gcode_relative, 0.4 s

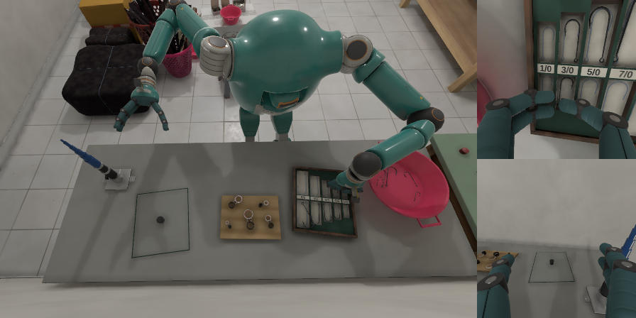R 266 -501 985, 99 -6 -14, -4 -99 12, 126, tips 0 -75 146, 12 74 147, -12 74 147. L 487 189 774, 1 11 -99, -21 -97 -11, 5, tips 0 12 129, 12 -11 130, -12 -10 130. Base. Camera 700 -221 1567, -43 4 -90, 10 99 -1

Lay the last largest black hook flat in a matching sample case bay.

T2 G91 G1 X-11.7 Y56.5 Z42.1 A-1.8 B-1.0 C4.0 S5.4
